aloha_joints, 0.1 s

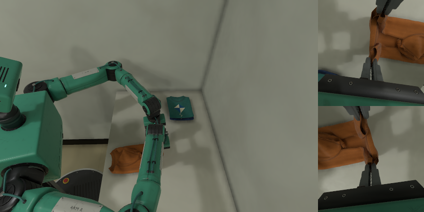R joints 106 33 -109 104 95 -70 -12, 593 -110 168, 13 8 -99, 98 -17 11, 4. L joints 89 21 -87 92 84 -85 -28, 615 7 168, 11 -10 -99, -98 15 -13, 4. Torso joints 608. Base. Camera 425 -547 1018, 23 64 -73, 95 -30 4
[1.546, 0.360, -1.514, 1.612, 1.471, -1.486, -0.480, 0.04, 1.847, 0.580, -1.903, 1.816, 1.657, -1.223, -0.203, 0.03, 0.608, 0.000, 0.000, 0.000]

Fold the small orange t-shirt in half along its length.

[1.546, 0.301, -1.514, 1.529, 1.467, -1.483, -0.540, 0.00, 1.845, 0.604, -1.907, 1.794, 1.652, -1.234, -0.213, 0.00, 0.608, -0.013, -0.001, 0.027]
